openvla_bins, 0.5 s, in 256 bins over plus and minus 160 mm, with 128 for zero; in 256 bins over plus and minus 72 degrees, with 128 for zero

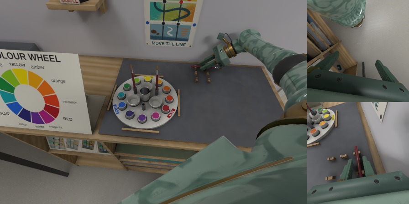R 257 -190 728, -71 35 61, 9 -82 57, 29. L -314 478 546, -3 49 87, -77 54 -33, 110. Base. Head -30 55. Camera 1346, 0 -57 -82

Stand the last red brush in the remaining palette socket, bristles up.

128 130 129 128 128 128 0 128 128 128 128 128 128 255 128 128 128 128 128
